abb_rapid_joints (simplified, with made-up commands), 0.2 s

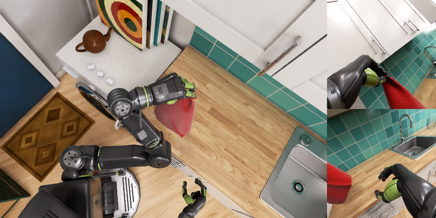R joints 87 36 -82 116 -131 45 -64, 486 63 1141, 0 84 -55, 100 0 0, 36, tips 15 22 124, 23 72 125, 6 73 125, -10 40 66, -21 39 59. L joints 98 -6 27 112 -20 -113 -35, 459 348 1467, 76 14 -63, -63 -9 -77, 0, tips 13 -38 125, 24 -50 125, 6 -50 126, -10 -43 56, -22 -42 51. Torso joints 457. Camera 279 129 2083, 14 28 -95, 98 -14 10
T_ROB_R: MoveAbsJ [87.1,36.3,-82.3,116.1,-131.4,44.6,-63.9], v10, fine, tool0;
T_ROB_R: g_MoveTo 35.6;
T_ROB_R: Set_thumb [15.1,21.8,124.0];
T_ROB_R: Set_index [23.3,72.0,125.1];
T_ROB_R: Set_middle [6.5,72.8,124.9];
T_ROB_R: Set_ring [-9.9,40.2,66.3];
T_ROB_R: Set_little [-20.8,39.1,59.4];
T_ROB_L: MoveAbsJ [97.8,-6.3,26.6,112.4,-20.1,-113.1,-35.5], v10, fine, tool0;
T_ROB_L: g_MoveTo 0.0;
T_ROB_L: Set_thumb [13.4,-38.0,125.2];
T_ROB_L: Set_index [23.7,-49.8,125.4];
T_ROB_L: Set_middle [5.8,-49.8,126.2];
T_ROB_L: Set_ring [-10.0,-43.4,55.7];
T_ROB_L: Set_little [-21.8,-41.8,50.8];
Set_torso [456.5];

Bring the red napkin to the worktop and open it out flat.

T_ROB_R: MoveAbsJ [83.5,36.7,-81.1,115.8,-135.5,41.6,-61.5], v80, fine, tool0;
T_ROB_R: g_MoveTo 36.0;
T_ROB_R: Set_thumb [15.2,21.5,124.0];
T_ROB_R: Set_index [23.2,72.2,125.1];
T_ROB_R: Set_middle [6.4,72.8,124.9];
T_ROB_R: Set_ring [-9.8,40.7,66.1];
T_ROB_R: Set_little [-20.5,39.1,59.0];
T_ROB_L: MoveAbsJ [93.3,-5.6,21.0,111.0,-14.9,-110.6,-26.7], v300, fine, tool0;
T_ROB_L: g_MoveTo 0.3;
T_ROB_L: Set_thumb [17.4,-59.7,116.9];
T_ROB_L: Set_index [20.5,-39.1,120.7];
T_ROB_L: Set_middle [5.0,-39.7,120.7];
T_ROB_L: Set_ring [-10.4,-43.0,55.6];
T_ROB_L: Set_little [-21.2,-41.0,51.2];
